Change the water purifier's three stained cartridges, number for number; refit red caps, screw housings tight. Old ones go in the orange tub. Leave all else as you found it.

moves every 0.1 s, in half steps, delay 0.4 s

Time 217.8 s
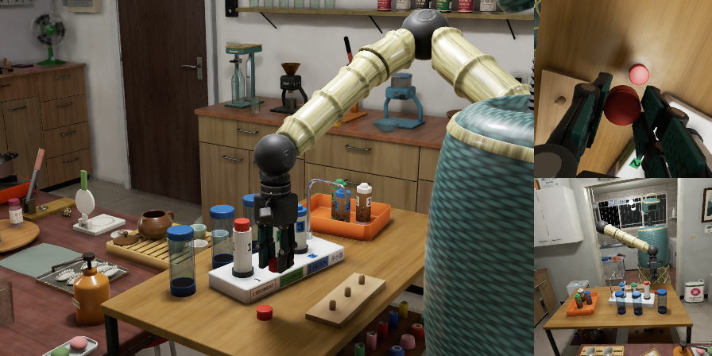C516 R503638586500600500416500555034e592529648

R494448593
R493456597
R493468597
R494500582
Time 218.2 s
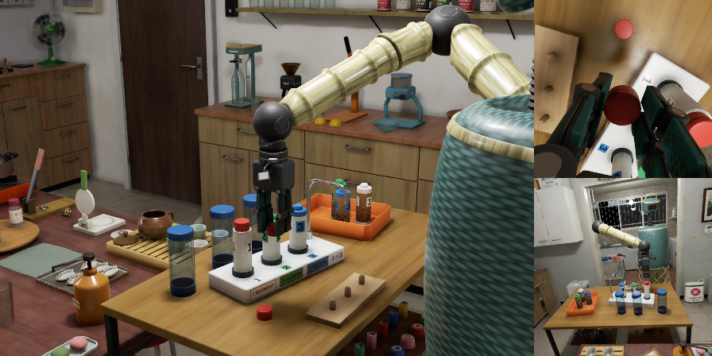C516 R502626607500600500416500555034e605527652

R496530562
R498544532
R500540510
R500522500
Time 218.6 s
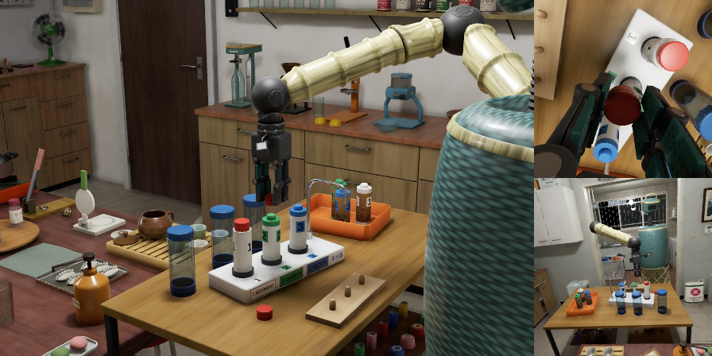C516 R501616628500600499416500555034e614528655

hold
R500500498
hold
hold
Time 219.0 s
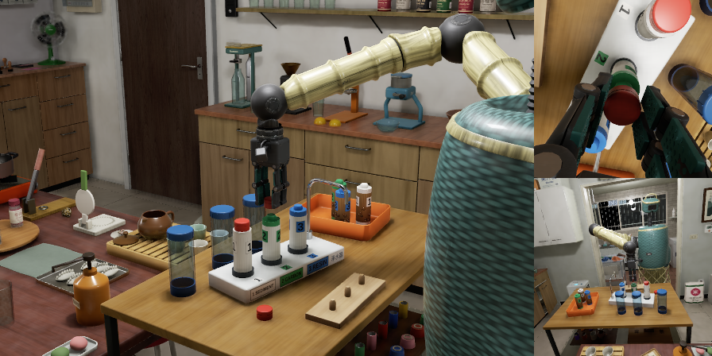C516 R500624637500600500416500555034e614533657

hold
R498500498
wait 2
R500498498
hold
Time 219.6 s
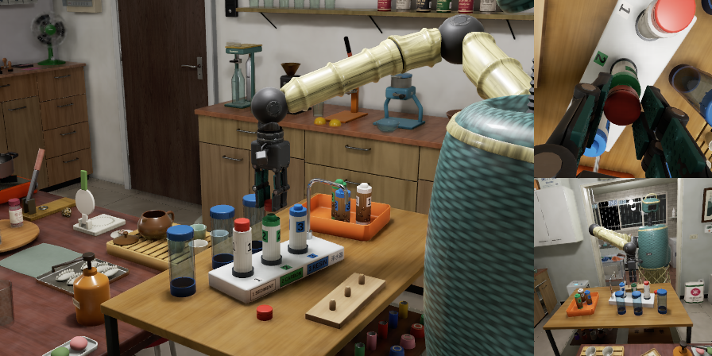C516 R500625637500600500416500555034e614533657

hold
R498508498
R498516498
R498522498
R498520498
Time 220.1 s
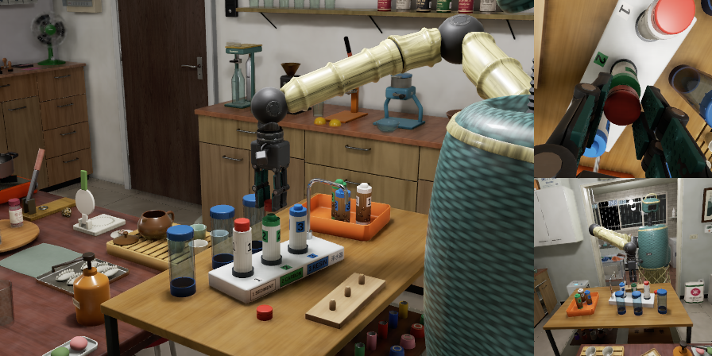C516 R500625636500600500416500555034e614533657

R500520498
R500520498
R500522498
R500520498
